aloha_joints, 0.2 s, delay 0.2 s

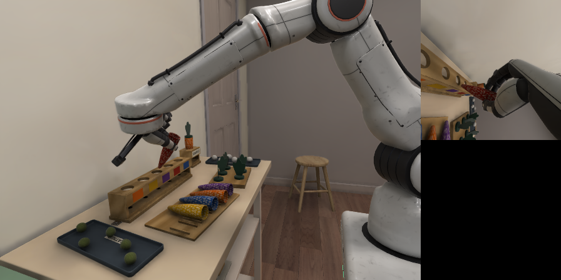R joints -26 26 94 -108 95 43, 685 9 957, -4 -80 -60, 86 -33 39, 31, tips 22 40 176, 34 91 178, 9 93 177, -15 61 79, -31 59 72. Torso joints 356. Base. Camera 227 621 1103, 44 -88 -19, -90 -44 -4
[-0.452, 0.450, 1.641, -1.893, 1.659, 0.757, 0.23, 0.022, 0.040, 0.176, 0.034, 0.091, 0.178, 0.009, 0.093, 0.177, -0.015, 0.061, 0.079, -0.031, 0.059, 0.072, 0.356, 0.000, 0.000, 0.000]

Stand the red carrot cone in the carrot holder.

[-0.354, 0.440, 1.622, -1.890, 1.432, 0.536, 0.12, 0.023, 0.058, 0.171, 0.033, 0.084, 0.175, 0.008, 0.085, 0.174, -0.015, 0.060, 0.079, -0.030, 0.059, 0.072, 0.356, 0.000, 0.000, 0.000]
